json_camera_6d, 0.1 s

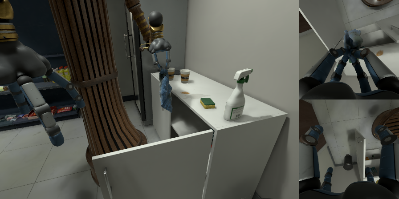R -272 51 351, 5 90 44, 61 -38 70, 195, tips 0 -110 179, 109 0 179, 0 109 179, -109 0 179. L 84 -176 869, 18 96 23, -62 -7 78, 5, tips 0 13 179, 13 0 180, 0 -12 180, -13 0 179. Camera 1282, -5 -90 -43
{"right": {"position": [-0.272, 0.051, 0.351], "rotation": [-0.791, -0.231, 0.567, 0.610, -0.377, 0.697], "gripper": 0.195, "thumb": [0.000, -0.110, 0.179], "index": [0.109, 0.000, 0.179], "middle": [0.000, 0.109, 0.179], "ring": [-0.109, 0.000, 0.179]}, "left": {"position": [0.084, -0.176, 0.869], "rotation": [-0.763, 0.281, -0.583, -0.621, -0.068, 0.780], "gripper": 0.005, "thumb": [0.000, 0.013, 0.179], "index": [0.013, 0.000, 0.180], "middle": [0.000, -0.012, 0.180], "ring": [-0.013, 0.000, 0.179]}}

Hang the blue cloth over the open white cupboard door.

{"right": {"position": [-0.285, 0.056, 0.342], "rotation": [-0.789, -0.231, 0.569, 0.613, -0.371, 0.698], "gripper": 0.195, "thumb": [0.000, -0.110, 0.179], "index": [0.109, 0.000, 0.179], "middle": [0.000, 0.109, 0.179], "ring": [-0.109, 0.000, 0.179]}, "left": {"position": [0.076, -0.171, 0.855], "rotation": [-0.769, 0.269, -0.580, -0.614, -0.059, 0.787], "gripper": 0.000, "thumb": [0.000, -0.016, 0.160], "index": [-0.025, 0.000, 0.149], "middle": [0.000, 0.028, 0.148], "ring": [0.027, 0.000, 0.149]}}
